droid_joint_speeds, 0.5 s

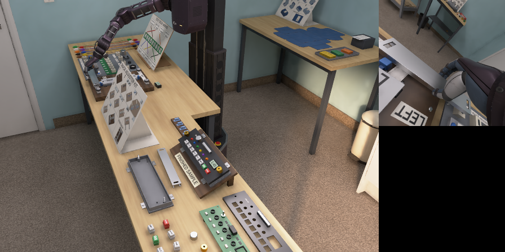R joints 64 46 -91 77 38 -45 71, 595 -264 823, 2 3 -100, 97 -25 1, 31, tips 13 18 104, 19 61 105, 6 61 105, -8 34 48, -17 32 46. Torso joints 703. Base. Camera 1293 1612 1707, -51 -66 -55, -79 61 0

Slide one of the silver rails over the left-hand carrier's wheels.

[-0.01, -0.10, 0.03, -0.01, -0.06, -0.07, 0.07, 0.81, 0.000, 0.000, 0.000, 0.000, 0.000, 0.000, 0.000, 0.000, 0.000, 0.000, 0.000, 0.000, 0.000, 0.000, 0.000, 0.000, 0.000, 0.000, 0.000]
